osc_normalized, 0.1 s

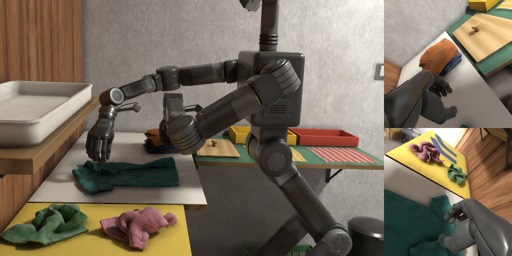R 560 40 881, 0 0 -100, 23 97 0, 32, tips 15 23 124, 21 71 125, 4 70 126, -13 71 122, -28 73 109. L 315 -181 875, 0 0 -100, -5 100 0, 30, tips 15 -24 124, 21 -69 126, 4 -69 126, -12 -70 121, -27 -72 109. Base. Camera 391 1409 1283, -9 -97 -20, -100 8 5

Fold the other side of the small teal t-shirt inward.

[0.000, 0.000, 0.000, 0.000, 0.000, 0.000, 0.33, 0.000, 0.000, 0.000, 0.000, 0.000, 0.000, 0.000, 0.000, 0.000, 0.000, 0.000, 0.000, 0.000, 0.000, 0.000, 0.009, 0.056, -0.006, 0.043, -0.010, -0.014, 0.32, 0.001, 0.012, -0.001, 0.000, -0.012, 0.000, 0.000, -0.012, 0.000, -0.001, -0.014, 0.002, -0.001, -0.013, 0.000, 0.000, 0.000, 0.000]
